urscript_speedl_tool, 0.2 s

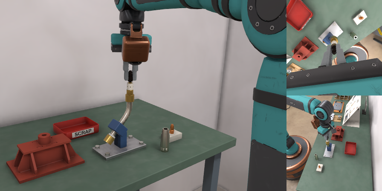R -32 195 846, 0 100 0, 98 0 18, 13. Camera 1222, 1 29 96, 100 -3 0

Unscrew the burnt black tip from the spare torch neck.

speedl(in_tool([0.000, 0.000, 0.000, 0.00, 0.00, -0.02]), a=5)
rq_move(191)
